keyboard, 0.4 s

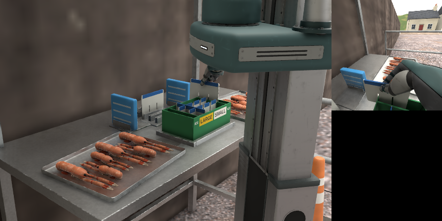R 158 358 1429, -46 75 47, 71 0 71, 0, tips 15 41 125, 16 55 126, 7 44 69. Base. Camera 522, 0 32 95, 100 0 0

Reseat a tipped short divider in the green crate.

> a1 r46 s1
